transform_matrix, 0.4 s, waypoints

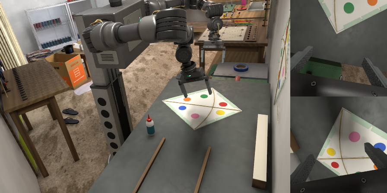R 474 -143 149, 27 -1 -96, -96 6 -27, 110. L 494 249 150, -2 -31 -95, -100 6 0, 110. Base. Camera 651 -1077 713, -38 78 -50, 92 36 -14
right matrix: -0.060 -0.961 0.268 0.474 -0.998 0.060 -0.010 -0.143 -0.006 -0.268 -0.963 0.149; gripper: 0.110
left matrix: -0.055 -0.998 -0.016 0.494 -0.947 0.058 -0.315 0.249 0.315 -0.003 -0.949 0.150; gripper: 0.110
base: 0.000 0.000 0.000

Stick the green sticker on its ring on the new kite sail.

right matrix: -0.060 -0.950 0.305 0.474 -0.998 0.058 -0.015 -0.178 -0.003 -0.305 -0.952 0.161
left matrix: -0.056 -0.998 -0.016 0.494 -0.948 0.058 -0.314 0.248 0.314 -0.002 -0.949 0.150
base: 0.000 0.000 -0.001
